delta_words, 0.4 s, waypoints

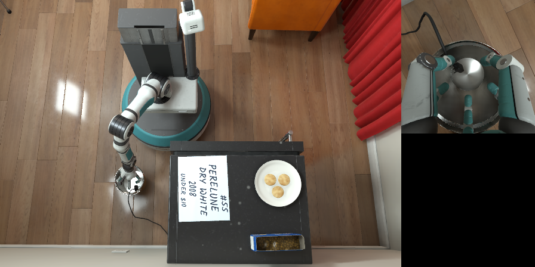R -466 2136 250, -18 91 -37, -20 33 92, 88, tips 0 -54 147, 49 -16 147, 30 41 146, -30 42 146, -49 -16 146. Camera 2324, 0 97 26, 100 0 0

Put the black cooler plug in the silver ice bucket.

R right 5 up 91 away 12 tipnear 6 tipleft 3 open 18t500492500i509497500m506509500r494508500l491498500
